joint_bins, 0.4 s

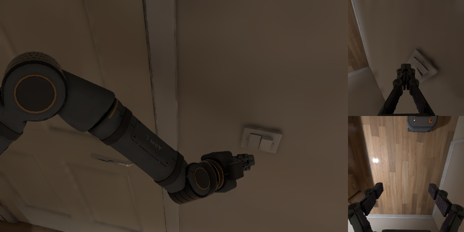R joints 55 0 59 0 -114 0, 642 -215 1140, 0 0 -100, 0 100 0, 106. L joints -41 133 96 50 -46 76, 577 582 1189, 46 65 -60, -33 75 57, 0. Torso joints 892. Camera 541 102 2038, -15 55 -82, 97 24 -2

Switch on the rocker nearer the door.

129 128 127 128 129 128 255 123 121 115 126 137 120 1 128
